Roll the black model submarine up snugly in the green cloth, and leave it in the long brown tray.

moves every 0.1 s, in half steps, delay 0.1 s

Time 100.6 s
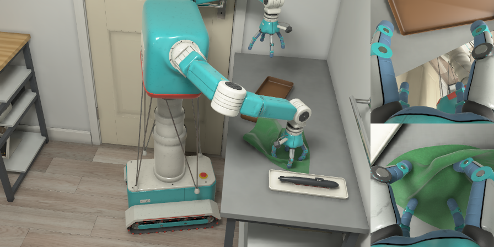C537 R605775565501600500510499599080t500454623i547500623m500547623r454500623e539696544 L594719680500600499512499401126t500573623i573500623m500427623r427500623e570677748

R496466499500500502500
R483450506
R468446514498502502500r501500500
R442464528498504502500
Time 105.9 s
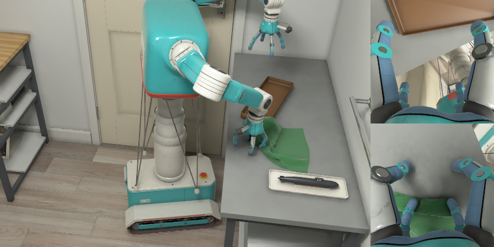C537 R570774581493600500501500600080t500454623i547500623m500547623r454500623e524681544 L594719680500600500512500401126t500573623i573500623m500427623r427500623e570677748

R474500466500490500500
R473498460500488502500
R476498458500486502500
R477498459500486500500r501500500
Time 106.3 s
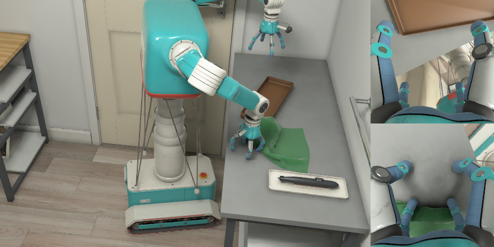C537 R565774573493600499493500600080t500454623i547500623m500547623r453500623e519674545 L594719680500600500512500401126t500573623i573500623m500427623r427500623e570677748

R477500459500486500500
R479500459500486500500
R483500461500488500500
R486498468500490500500
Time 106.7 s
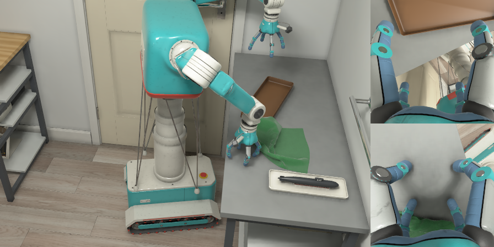C537 R561774566494600499483500599080t500454623i547500623m500547623r452500623e516670547 L594719680500600500512499401126t500573623i573500623m500427623r427500623e570677748

R493498481r502500500
hold
hold
hold
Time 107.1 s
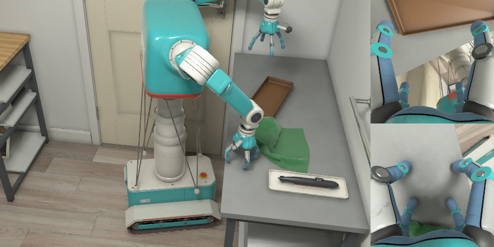C537 R560774561494600499479500598080t500454623i547500623m500547623r453500623e515668548 L594719680500600500512500401126t500573623i573500623m500427623r427500623e570677748

R511496512500506502500r501500501
R525496522500512502500
R535494525498516500500
R535492527498516500500r499500500
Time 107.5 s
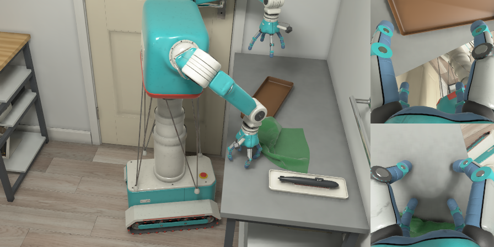C537 R563774564493600499485500599080t500454623i547500623m500547623r454500624e517671547 L594719680500600500512500401126t500573623i573500623m500427623r427500623e570677748

R531494524500512500500
R528496520500508500500
R522498515500506500500
R521498511500504500500
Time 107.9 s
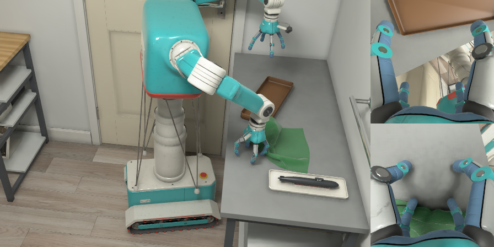C537 R570773569493600499493500600080t500454623i547500623m500547623r453500624e521676545 L594719680500600500512500401126t500573623i573500623m500427623r427500623e570677748

R519500511
R517500510
R511502506500500500500
R504506501
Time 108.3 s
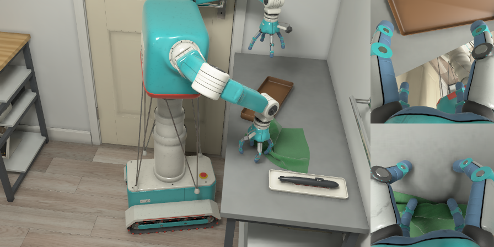C537 R574774571493600499494500600080t500454623i547500623m500547623r454500623e524681544 L595719680500600500512500401126t500573623i573500623m500427623r427500623e570677748

hold
hold
hold
R491502493r497500500
R483502479
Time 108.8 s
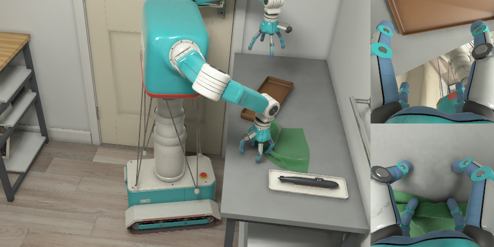C537 R575774571493600499494500600080t500454623i547500623m500547623r455500623e524680544 L594719680500600500513499401126t500573623i573500623m500427623r427500623e570677748

R476502466
R473500460
R472500458r501500501
R472500456r502500501
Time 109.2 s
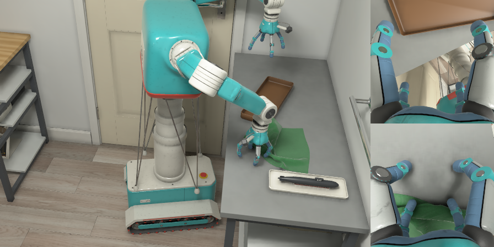C537 R571774565493600499494500600080t500454623i547500623m500547623r450500623e520675545 L594719680500600500512500401126t500573623i573500623m500427623r427500623e570677748

R476500456r503500501
R478500455r504500501
R480500457r505500501
R481500459
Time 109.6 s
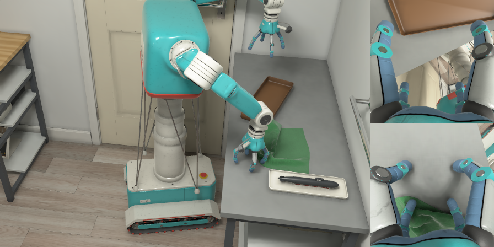C537 R567774556493600499494500600080t500454623i547500623m500547623r450500623e517671547 L594719680500600500512499401126t500573623i573500623m500427623r427500623e570677748

R486502470r505500500
R490502484
Rr504500500
Rr504500500
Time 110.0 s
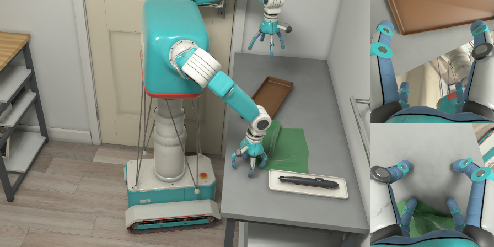C537 R565774552493600500494500600080t500454623i547500623m500547623r453500623e517670547 L594719680500600500512499401126t500573623i573500623m500427623r427500623e570677748

hold
R498496500500502500500
R496490499498510500500r504500500
R497490506496518499500r501500500
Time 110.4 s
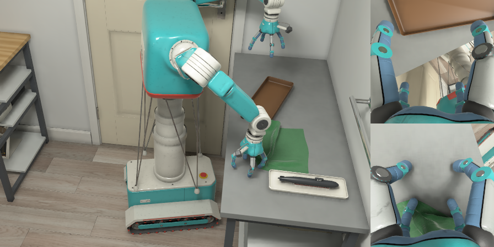C537 R565774552494600500495500600080t500454623i547500623m500547623r455500623e516670547 L594719680500600500512500401126t500573623i573500623m500427623r427500623e570677748

R498494514492524499500r498500500
R501498520492528499500
R501498524492532497500
R501498524492532497500
